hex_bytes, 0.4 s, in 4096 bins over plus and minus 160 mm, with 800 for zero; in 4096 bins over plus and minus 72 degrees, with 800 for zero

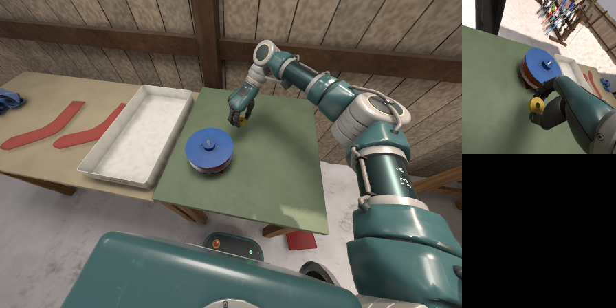R 39 442 420, -1 100 1, -78 0 -62, 31, tips 15 22 124, 24 68 125, 6 68 126, -10 42 56, -22 41 51. Base. Camera 1383, 0 85 52, 100 0 0

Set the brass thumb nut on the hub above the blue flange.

80195060D7F87FB45DD61800800800800800800800800800800800800800800800800800800
